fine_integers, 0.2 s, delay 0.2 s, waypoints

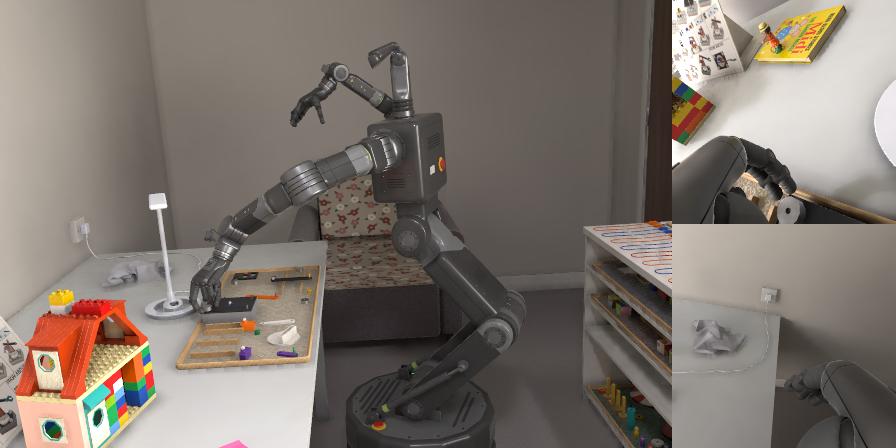R 460 -226 478, -5 41 -91, 99 12 0, 96, tips 15 -12 123, 21 106 124, 4 106 125, -13 107 122, -28 104 102. L 412 581 55, 1 0 -100, -34 -94 0, 36, tips 14 -22 124, 24 -71 125, 7 -74 125, -10 -40 62, -22 -39 57. Base. Camera -648 1993 696, 41 -88 -24, -91 -40 -7
46048,-22580,47812,-18529,-20905,-3986,9600,1495,-1203,12307,2109,10564,12424,396,10632,12533,-1253,10668,12163,-2814,10436,10223,41211,58101,5506,30935,-5471,125,3565,1421,-2175,12386,2394,-7091,12518,666,-7389,12520,-1013,-4044,6200,-2153,-3901,5668,0,0,0

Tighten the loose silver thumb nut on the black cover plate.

46059,-22544,47826,-18572,-20886,-3875,9600,1492,-1200,12307,2113,10562,12425,393,10631,12533,-1256,10666,12164,-2816,10434,10224,41294,58058,5397,31068,5718,84,3639,1544,-2077,12405,2393,-7082,12516,664,-7221,12530,-1010,-4037,6549,-2129,-3884,5985,80,-47,-2
